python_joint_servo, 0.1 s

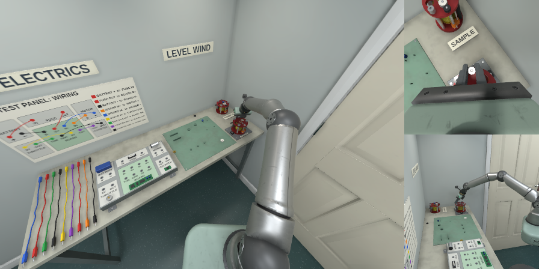R joints 20 60 24 62 -22 30 -3, 827 -87 101, 54 5 -84, 10 -99 0, 16. Torso joints 529. Head 2 45. Camera 13 153 719, 70 3 -71, 4 -100 0
arm.servo_j([0.355, 1.039, 0.427, 1.076, -0.380, 0.531, -0.059])
arm.gripper.move(0.016)
torso.move(0.529)
head.move(0.038, 0.792)

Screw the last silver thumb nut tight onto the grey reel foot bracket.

arm.servo_j([0.114, 1.007, 0.084, 1.065, -0.394, 0.546, 0.521])
arm.gripper.move(0.000)
